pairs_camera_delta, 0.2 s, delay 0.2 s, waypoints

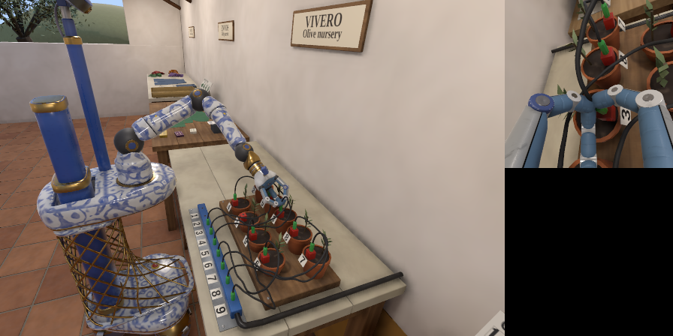R 112 128 931, 57 75 -33, -69 66 30, 0, tips 0 0 132, 11 6 132, -8 4 132. Base. Camera 680, 3 -89 -45

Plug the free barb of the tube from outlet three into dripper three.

position x=-7 y=-11 z=+4 rotation rx=+0.7 ry=+0.2 rz=+0.7 grip=+34 thumb thumb_x=+0 thumb_y=-25 thumb_z=+1 index index_x=+11 index_y=+7 index_z=+0 middle middle_x=-11 middle_y=+8 middle_z=+1 | base forward=+0 left=+0 turn_left=+0.0
